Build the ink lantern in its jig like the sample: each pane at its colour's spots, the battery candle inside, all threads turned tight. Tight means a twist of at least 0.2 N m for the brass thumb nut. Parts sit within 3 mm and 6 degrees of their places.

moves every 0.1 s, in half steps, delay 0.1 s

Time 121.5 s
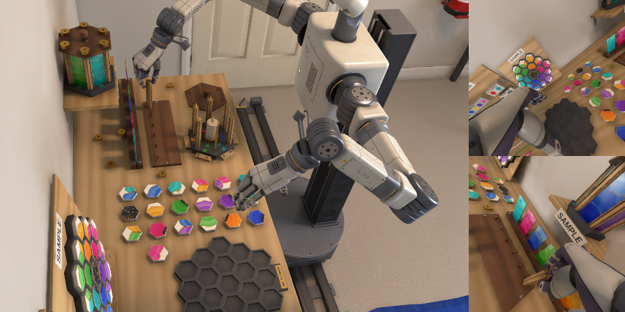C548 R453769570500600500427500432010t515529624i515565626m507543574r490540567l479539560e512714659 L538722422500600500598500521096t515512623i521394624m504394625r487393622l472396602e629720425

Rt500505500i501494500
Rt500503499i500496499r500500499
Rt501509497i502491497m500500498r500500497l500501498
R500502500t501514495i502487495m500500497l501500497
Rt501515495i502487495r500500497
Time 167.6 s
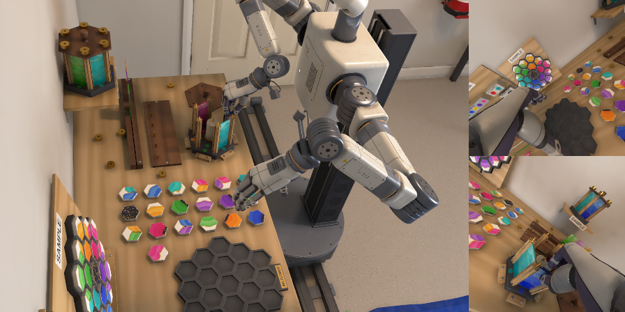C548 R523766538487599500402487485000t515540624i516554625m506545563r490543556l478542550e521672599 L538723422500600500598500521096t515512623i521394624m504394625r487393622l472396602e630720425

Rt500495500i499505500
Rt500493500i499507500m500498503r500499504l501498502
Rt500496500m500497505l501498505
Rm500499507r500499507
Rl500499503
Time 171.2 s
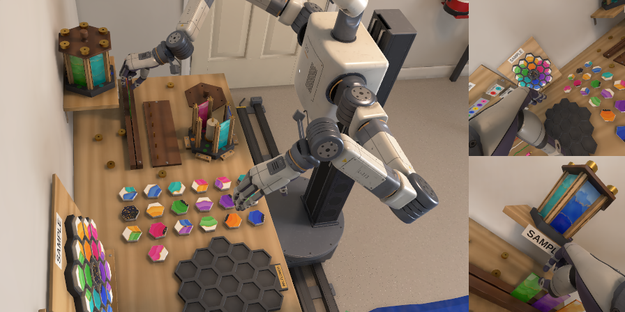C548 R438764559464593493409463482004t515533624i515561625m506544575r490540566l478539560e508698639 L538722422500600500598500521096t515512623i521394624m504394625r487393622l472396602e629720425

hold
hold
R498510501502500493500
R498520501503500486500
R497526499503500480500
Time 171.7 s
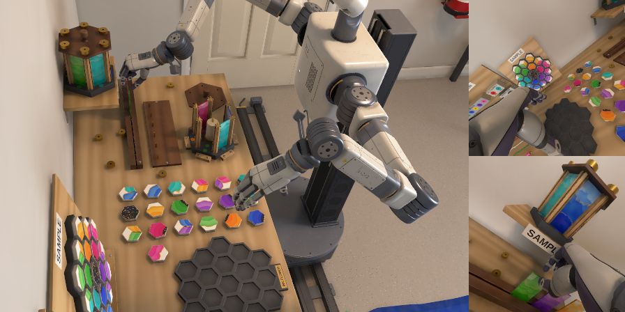C548 R438765560465594493408465482004t515533624i515561625m506544575r490540566l478539560e508698639 L538722422500600500598500521096t515512623i521394624m504394625r487393622l472396602e629720425

R497524499503500480500
R497520499504500481500
R497516499504500488500
R500510500502500493500
R500504500
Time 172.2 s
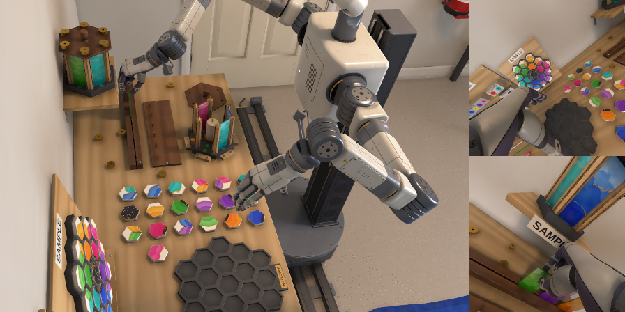C548 R438770559479598496404479481004t515533624i515561625m506544575r490540566l478539560e507699636 L538722422500600500598500521096t515512623i521394624m504394625r487393622l472396602e629720425

hold
Rt500505500i501496500
hold
Rt500505500i501496500
Rt500505500i500495500
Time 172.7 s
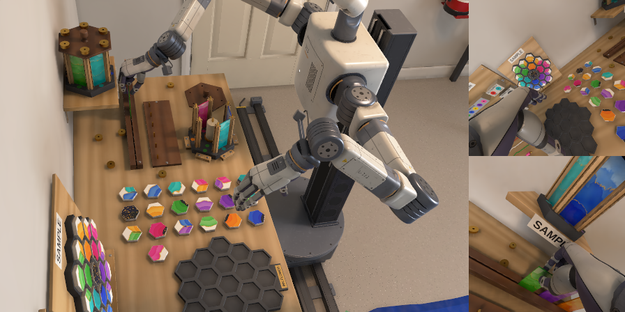C548 R438770559480598496404479481000t515536625i516557625m506544575r490540566l478539560e507699636 L538722422500600500598500521096t515512623i521394624m504394625r487393622l472396602e629720425

Rt500505500
Rt500505500i500495500
Rt500502499i500497499
Rt500506497i501493497m500500498r500500498l501500498
Rt501508496i502491496m500500497r500500497
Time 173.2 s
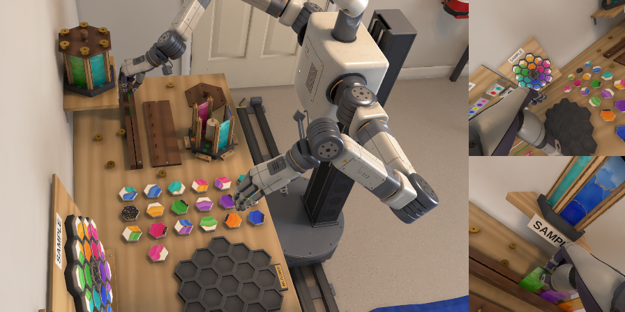C548 R438770559480598496404479481000t515539625i516554626m506544575r490540566l478539560e507699636 L538722422500600500598500521096t515512623i521394624m504394625r487393622l472396602e629720425

Rl501501497
R500498500t501509497m500500497r500500497l501500497
R503488501i501492497m500500497r500500497
R504474500m500500497r500500497l500500498
R506460500500498500500m500500497r500500497l500500498e511472506
R514450497500494500500
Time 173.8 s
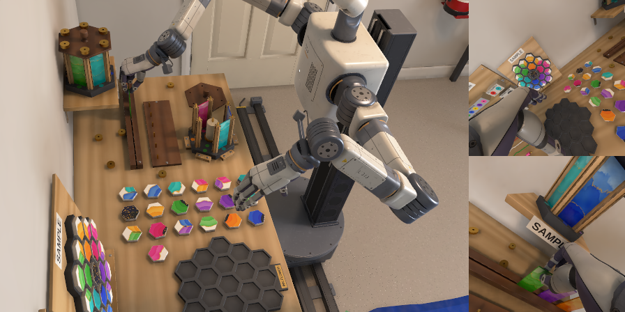C548 R438768560480598496404479481000t515540624i516554625m506544569r490540561l479539555e507698637 L538723422500600500598500521096t515512623i521394624m504394625r487393622l472396602e629720425

R533438485502484499500m500500497r500501497l500501498
R555430470504476499500
R575426456504470499500m500500497l500501498e523452510
R584432446504468499500m500500497r499501498l500501498e523454504
R588438440504464499500e521458498
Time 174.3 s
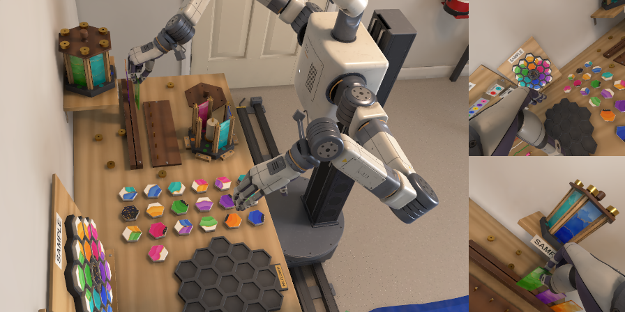C548 R448753555481598495408480467000t515540624i516554625m506544566r490541558l479540553e512689640 L538722422500600500598500521096t515512623i521394624m504394625r487393622l472396602e629720425

R588442438506462498500
R590442438506460498500m500501499r500502499l500501499
R591442437506460498500
R590446439504460499500e514472486
R593450441504458499500e512472482
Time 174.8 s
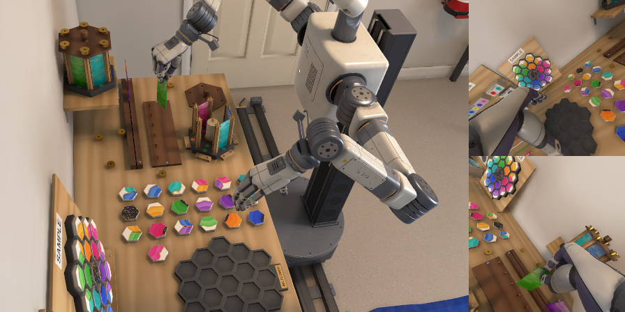C548 R471738540483598494423483439000t515540624i516554625m507545563r490543556l478542551e516680638 L538722422500600500598500521096t515512623i521394624m504394625r487393622l472396602e629720425

R598458443504458500500
R604464447504458500500
R602476454504462500500
R595486463504464500500e504490481
R577500472504468500500e501494485
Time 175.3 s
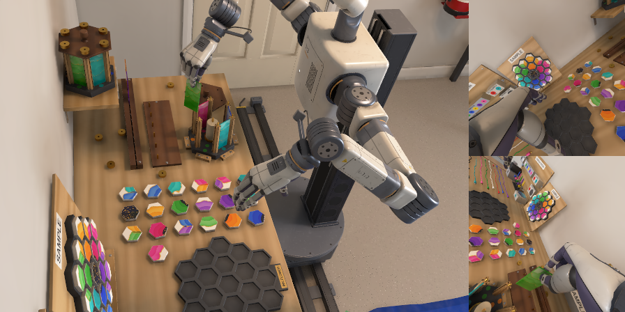C548 R495728526485599492449486415000t515540624i516554625m507545563r490543556l478542550e518675633 L538722422500600500598500521096t515512623i521394624m504394625r487393622l472396602e629720425

R559512480502474499500
R534520489500484500500
R514524497
R500516500
hold
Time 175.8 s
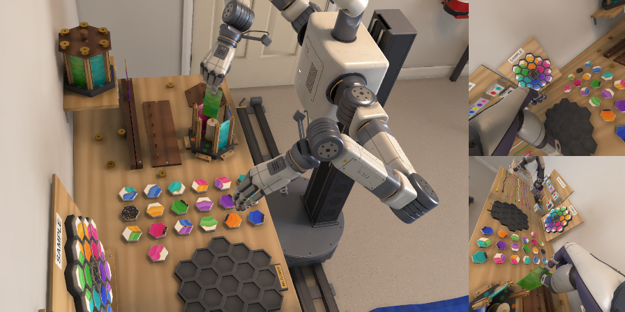C548 R508731522486599491465487407000t515540624i516554625m507545563r490543556l478542550e518675631 L538722422500600500598500521096t515512623i521394624m504394625r487393622l472396602e629720425

hold
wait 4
R499502498
R498504494
R498510494
R499514498
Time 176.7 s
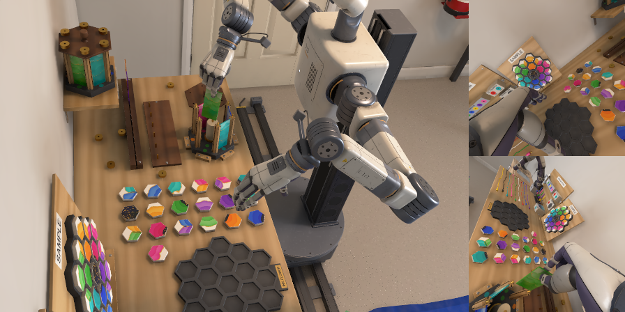C548 R508732521486599491465487407000t515540624i516554625m507545563r490543556l478542550e517675630 L538722422500600500598500521096t515512623i521394624m504394625r487393622l472396602e630720425

R500516500
R500516500
R500512500
R502510499
R500506500
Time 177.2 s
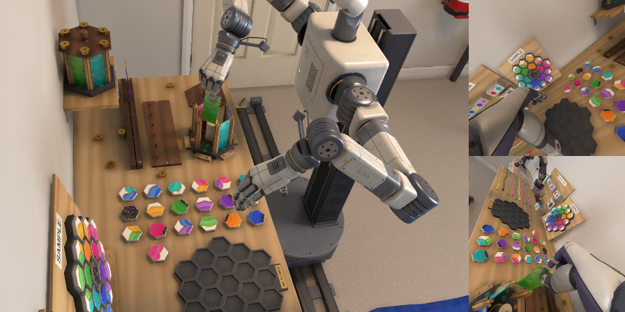C548 R508735521486599491465487407000t515540624i516554625m507545563r490543556l478542550e516677630 L538722422500600500598500521096t515512623i521394624m504394625r487393622l472396602e630720425

R500506500
R500504500
R502502499
hold
hold
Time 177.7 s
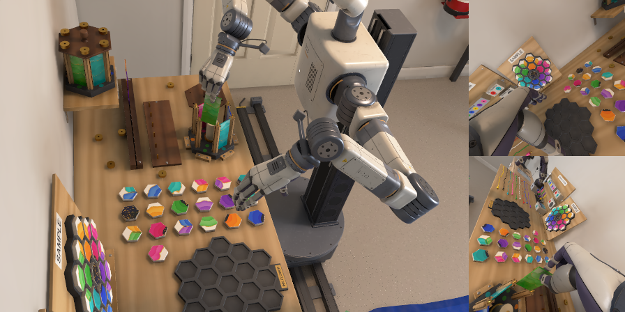C548 R508737521486599491465487407000t515540624i516554625m507545563r490543556l478542550e516677629 L538722422500600500598500521096t515512623i521394624m504394625r487393622l472396602e630720425

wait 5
R500502500
R500504500
R500506500
R500506500
hold
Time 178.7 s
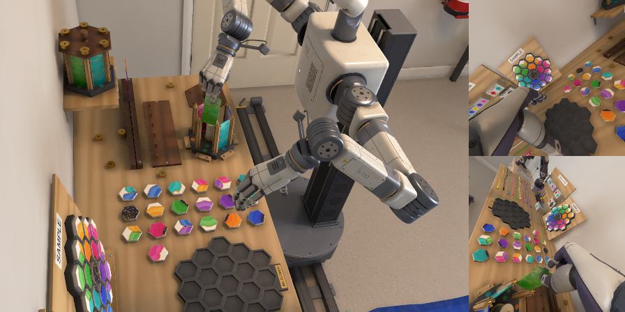C548 R508737521486599491465487407000t515540624i516554625m507545563r490543556l478542550e516677629 L538722422500600500598500521096t515512623i521394624m504394625r487393622l472396602e630720425

hold
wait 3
R495508504496500495500e499506509
R490516508492500490500
R487528509491500488500
R488540509495500491500
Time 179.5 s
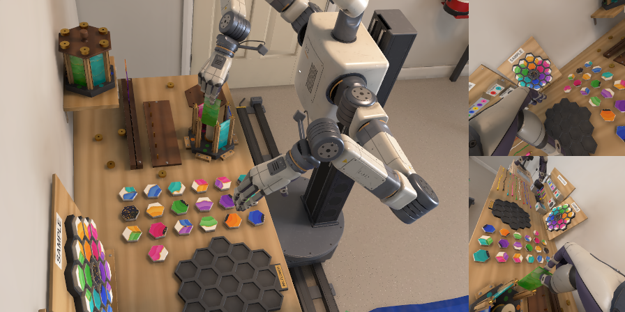C548 R507739521489599489465486407000t515540624i516554625m507545563r490543556l478542550e515679631 L538723422500600500598500521096t515512623i521394624m504394625r487393622l472396602e629720425

R493558505498500494500
R498574501
R502578499e480536488
R500576500e480536488
R500566500e481536490
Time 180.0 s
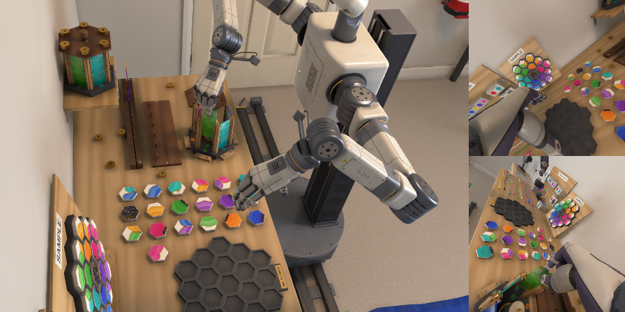C548 R506754522494599487464485408000t515540624i516554625m507545563r490543556l478542550e510688631 L538723422500600500598500521096t515512623i521394624m504394625r487393622l472396602e629720425

R500554500e484534493
R500538500e490526495
R500526500t501507498i501494498e493520498
R500512500t500502499i500498499e496510500
Rt500499500i500501500e498504501
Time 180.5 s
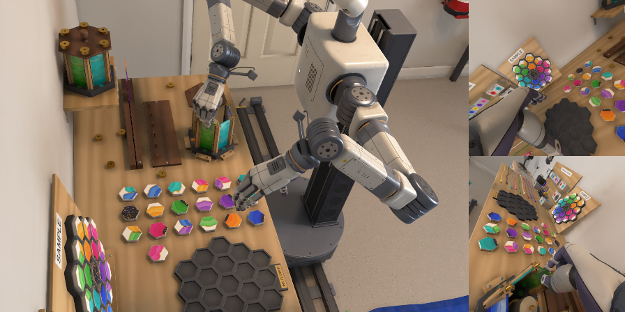C548 R506766522494599486464485408000t515540624i516554625m507545563r490543556l478542550e507695629 L538723422500600500598500521096t515512623i521394624m504394625r487393622l472396602e629720425

Rt500497500i500503500
Rt500495500i499505500
Rt500493500i499507500m500498503r500498504l500498504
Rt500495500i499505500m500497505l500499503
Rm500500506r500498507l501498506
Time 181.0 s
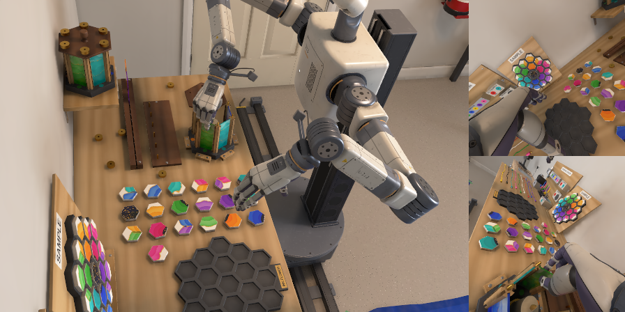C548 R506766522494599486464485408001t515535624i516558625m507544563r490543556l478542551e507695629 L538723422500600500598500521096t515512623i521394624m504394625r487393622l472396602e629720425

Rm500500504l501499502
Rm500500503r500500503l501498503
Rm500500502r500500502l501499503
Rm500500502r500500502
Rm500500502r500500502
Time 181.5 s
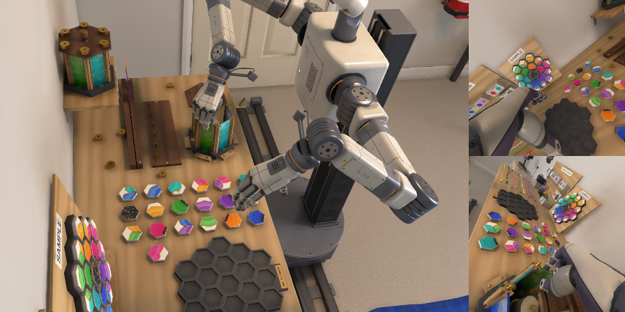C548 R506766522494599486464485408005t515532624i515561625m507543570r490541563l479539558e507695629 L538722422500600500598500521096t515512623i521394624m504394625r487393622l472396602e629720425

Rm500500502r500500502l500500501
R500490500m499500502
R500472500m499500502r500499501
R498456501498502501500t500502500i500498500m500501502
R499454503498504501500t501506498i501494498m500501499r500500498l500501499
R485460512498512501500t500502500i500498500m500501501r499500500l500501500e513474516
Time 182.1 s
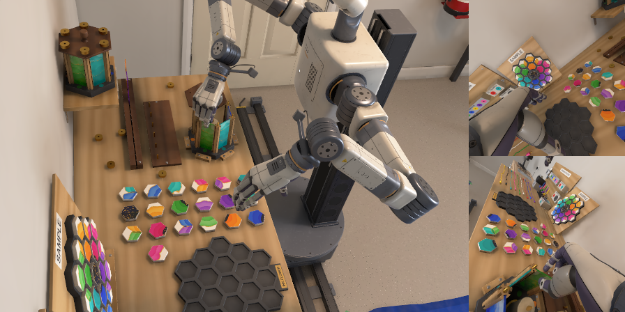C548 R506762522493599486464485408004t515533624i515561625m506543573r490540566l479538559e508693630 L538723422500600500598500521096t515512623i521394624m504394625r487393622l472396602e629720425

R463470527496522501500t500499501i500501501r500500501l500500501e513484527
R437480548493532505500r500500501e511498545
R418488564491538505500
R408494572491542505500t500499500
R404500574493544505500
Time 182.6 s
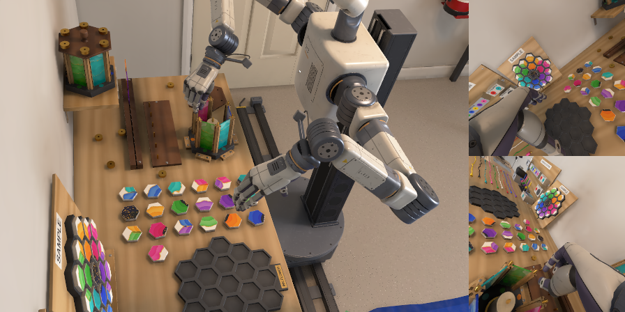C548 R495755530488598484446480418004t515533625i516561626m506544574r490540566l479539560e511690639 L538722422500600500598500521096t515512623i521394624m504394625r487393622l472396602e630720425

R404506574494544507500e507526547
R406512573494544507500e506524538
R406516573495544508500e504526533
R404518574495542508500e503530529
R406520573495540508500e502528523
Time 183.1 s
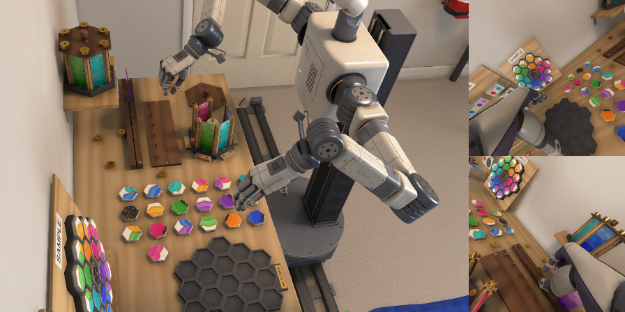C548 R471756549477596484421472445004t515533624i516561626m506544574r490540566l479539560e512697650 L538722422500600500598500521096t515512623i521394624m504394625r487393622l472396602e630720425

R406520573495538508500e501526519
R406520573497536508500e499526515
R409518569498530507500e497526510
R418518564500524506500e498520507
R431514555500518504500e500514504
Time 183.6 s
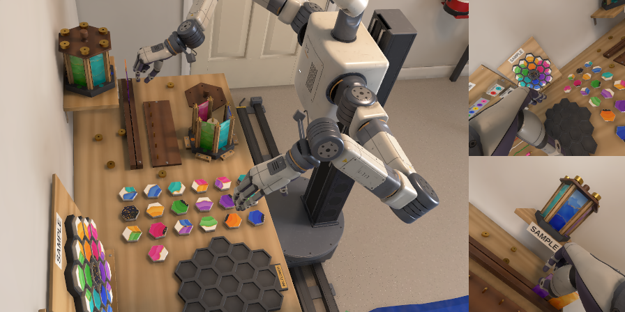C548 R447761567467594490410465472004t515533624i516561626m506544574r490540566l479539560e513704655 L538722422500600500598500521096t515512623i521394624m504394625r487393622l472396602e630720425

R449510539500512504500
R465506526499508503500
R480504516
R492502507500502500500
hold
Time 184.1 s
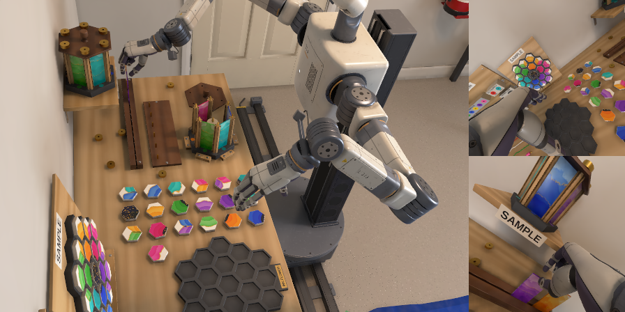C548 R435763576464593493409463482004t515533624i516561626m506544574r490540566l479539560e512707656 L538722422500600500598500521096t515512623i521394624m504394625r487393622l472396602e629720425

hold
hold
hold
R500510500502500493500
R498520501503500486500
R496524501504500481500
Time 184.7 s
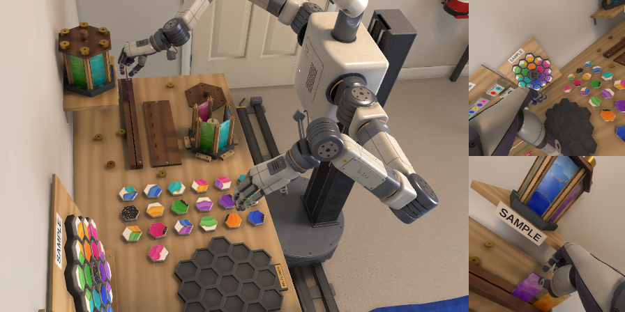C548 R434765577466594494408466482004t515533624i516561626m506544574r490540566l479539560e512707656 L538722422500600500598500521096t515512623i521394624m504394625r487393622l472396602e629720425

R496524500504500481500
R498520501502500484500
R500516500502500489500
R500508500502500493500
hold
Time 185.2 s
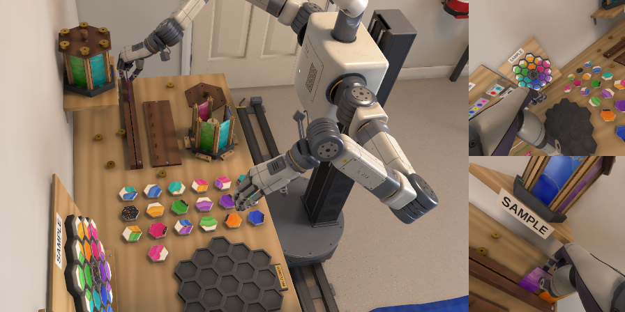C548 R434770577478597496404478481004t515533624i516561626m506544574r490540566l479539560e511706652 L538723422500600500598500521096t515512623i521394624m504394625r487393622l472396602e629720425

hold
R500500500t500505500i501493500
hold
Rt500505500i501493499
Rt500505500i500494499
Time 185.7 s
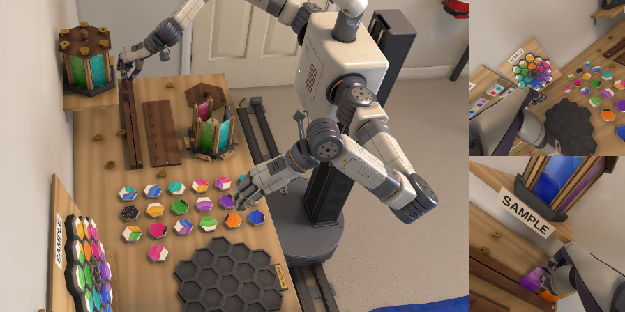C548 R434770577479598496404479481000t515537625i516555626m506544574r490540566l479539560e511706652 L538722422500600500598500521096t515512623i521394624m504394625r487393622l472396602e629720425

Rt500505500
Rt500503499i500496499
R500498500t501506497i502492497m500500498r500500498l500501498e502490499
R501488502t501508496i502490496m500500497r500500497l501500497
R503474501t501510497l501501497
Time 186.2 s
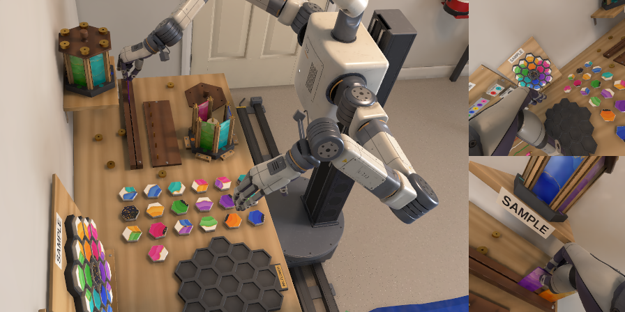C548 R434770577479598496404479481000t515538624i517552626m506544573r490540565l478539559e511706652 L538722422500600500598500521096t515512623i521394624m504394625r487393622l472396602e629720425

R506464500500498500500i501491497m500500497r500500497l501501497
R512454498500496500500m500500497r500500497
R531444492502488499500m500500497l500500498
R552432484504480499500m500500497r500500497l500500498
R576430475504472499500e527460526
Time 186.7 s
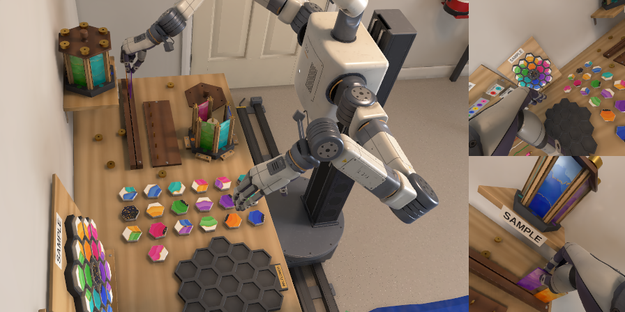C548 R437761576480598496405479478000t515539625i517552626m506544569r490540561l479540555e513701654 L538723422500600500598500521096t515512623i521394624m504394625r487393622l472396602e629720425

R589434470504470499500m500500497r500501497l500501498e530460527
R596440465503468497500e529464525
R596444465503468497500m500500497r500501498l500501498e525472520
R598446464504466499500e524472518
R598448464504464499500e523472515
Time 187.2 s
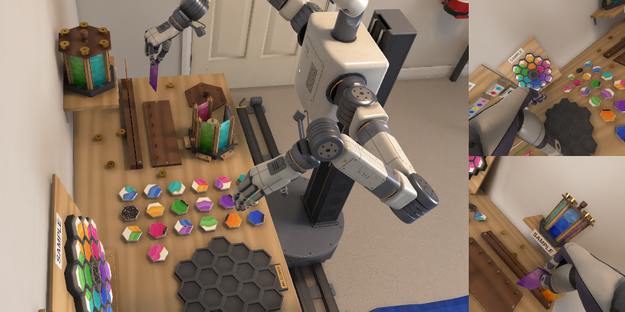C548 R461743568482598494414481452000t515539625i517552626m506544565r490541558l478541552e520692660 L538723422500600500598500521096t515512623i521394624m504394625r487393622l472396602e629720425

R600450464506464498500m500501498r499501499l500501499
R601452461506464498500
R603458460504464499500
R603462460504462499500e512478498
R604472460504464500500e509476490
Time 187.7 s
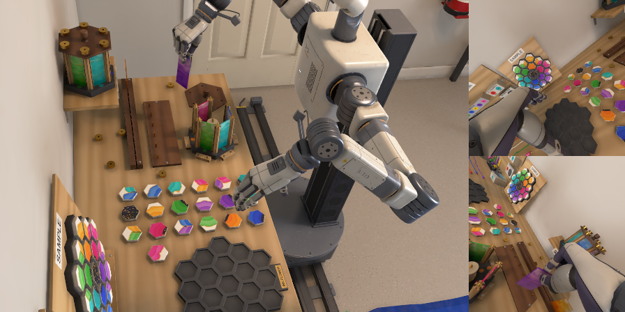C548 R486732559485599493433484427000t515539625i517552626m506545563r490542556l478542551e524686663 L538723422500600500598500521096t515512623i521394624m504394625r487393622l472396602e630720425

R606478457504464500500e504476483
R601490457504466500500e498480479
R588496462504470499500e496482478
R569506469502474499500e494490479
R552510478502478499500
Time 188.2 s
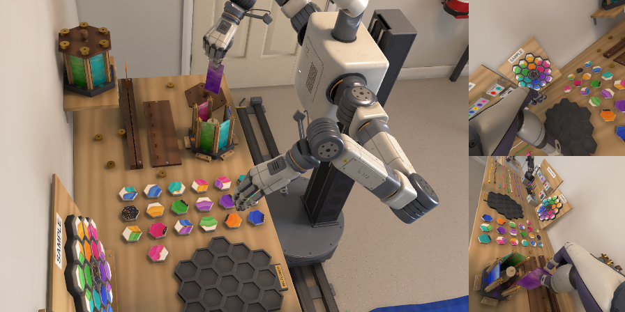C548 R510728549486599492457487411000t515539625i517552626m506545563r490542556l478542551e525681659 L538722422500600500598500521096t515512623i521394624m504394625r487393622l472396602e629720425

R531516486500484500500
R513518495500492500500
R502514499
hold
hold
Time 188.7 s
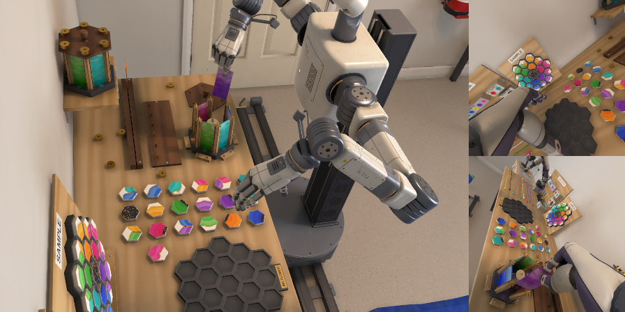C548 R516732547486599492465487407000t515539625i517552626m506545563r490542556l478542551e523681656 L538722422500600500598500521096t515512623i521394624m504394625r487393622l472396602e629720425

hold
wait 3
R500502500500502500500
R499504498500504500500
R499508498
R499512498
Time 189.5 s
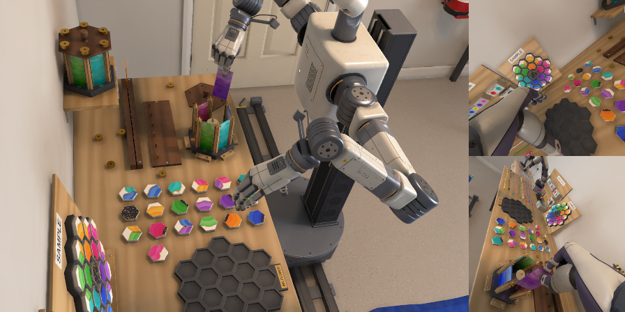C548 R516732547486599492464487408000t515539625i517552626m506545563r490542556l478542551e523681656 L538722422500600500598500521096t515512623i521394624m504394625r487393622l472396602e629720425

R500516500
R500516500
R500512500
R502508499
R502506499
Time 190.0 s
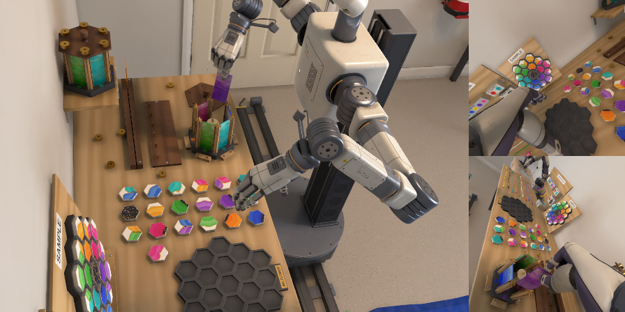C548 R516735547486599492463487408000t515539625i517552626m506545563r490542556l478542551e522682656 L538722422500600500598500521096t515512623i521394624m504394625r487393622l472396602e629720425

R500506500
R500504500
R502502499
hold
hold
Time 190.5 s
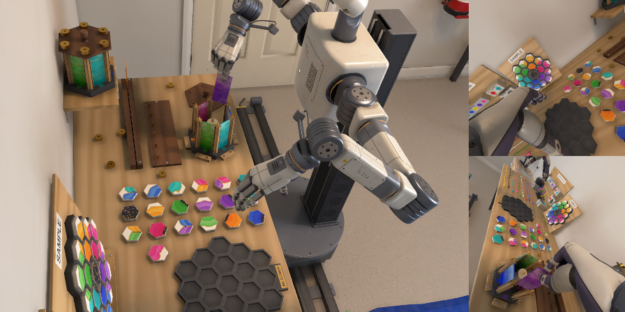C548 R516736546486599492463487408000t515539625i517552626m506545563r490542556l478542551e522682655 L538722422500600500598500521096t515512623i521394624m504394625r487393622l472396602e629720425

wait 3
R500500500500502500500
R500500500500504500500
R500502500
R499504498
R500506500
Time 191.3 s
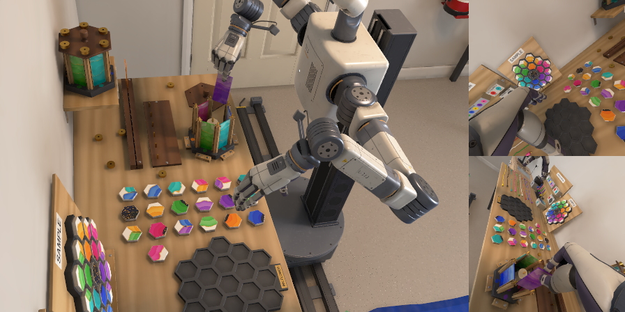C548 R516736546486599492462487408000t515539625i517552626m506545563r490542556l478542551e522682655 L538722422500600500598500521096t515512623i521394624m504394625r487393622l472396602e629720425

R500506500
hold
R500502500
hold
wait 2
R493506503498500494500
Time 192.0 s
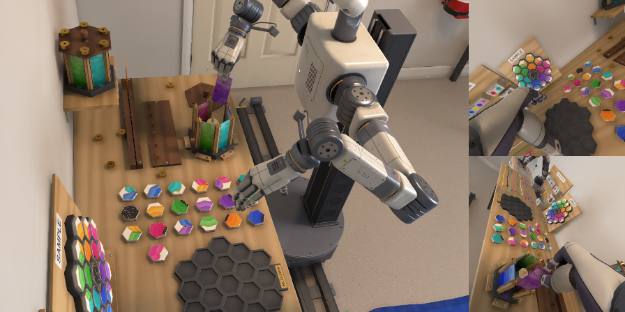C548 R516738546486599492462487408000t515539625i517552626m506545563r490542556l478542551e522682655 L538722422500600500598500521096t515512623i521394624m504394625r487393622l472396602e629720425

R488516507494498490500e498520518
R484528508493498488500
R488538507494498490500
R493556503
R498572501499500496500
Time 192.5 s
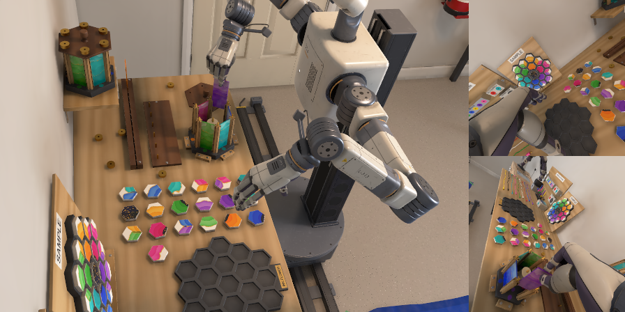C548 R514742547493599488462486408000t515539625i517552626m506545563r490542556l478542551e521687658 L538722422500600500598500521096t515512623i521394624m504394625r487393622l472396602e630720425

R500580500
R500578500e479538491
R500566500e483532494
R500554500e485530495
R500538500e490524495
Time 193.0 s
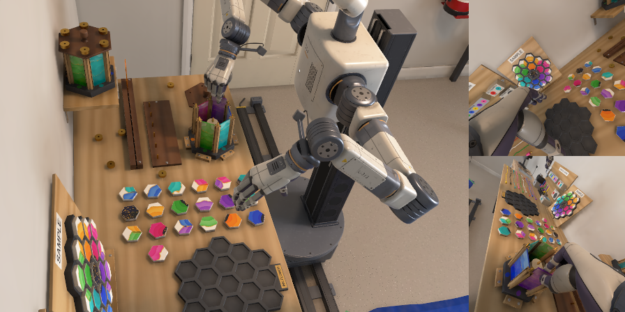C548 R513762547495599487462487409000t515539625i517552626m506545563r490542556l478542551e516697656 L538722422500600500598500521096t515512623i521394624m504394625r487393622l472396602e629720425

R500526500t501507498i501493498r500501499
R500512500t500502499i500498499r500501500
Rt500499500i500501500r500499500
Rt500497500i500504500r500499500
Rt500496500i499507500
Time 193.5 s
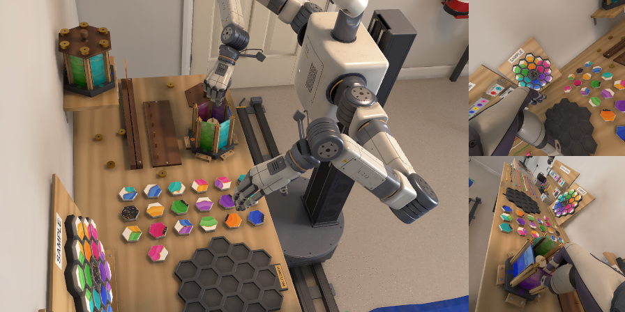C548 R513766547495599487462486409000t515536625i517551626m506545563r490542556l478542551e514701656 L538722422500600500598500521096t515512623i521394624m504394625r487393622l472396602e629720425

Rt500493499i498513499m500499505r500499504l500498503
Rt500495500m500499506l500499503
Rt500499500i499506500m500499505r500499508l501498506
Rm500498505l501499502
Ri500498501m500498504l501498504
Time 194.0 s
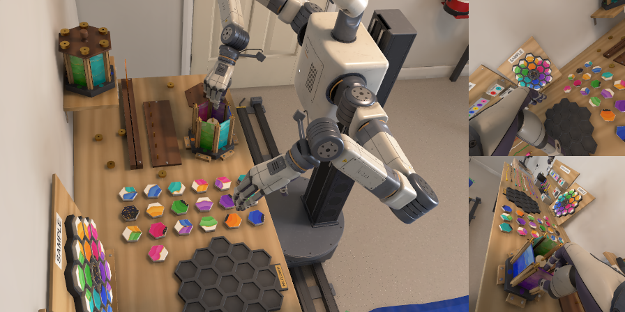C548 R513766548495599487462487409007t515531625i515563625m506544568r490540562l478540555e514701656 L538722422500600500598500521096t515512623i521394624m504394625r487393622l472396602e629720425

Rm500499504r500500502
Rr500500502l500500503
Rm500501502l500500502
hold
R500490500
R500474500m500501501
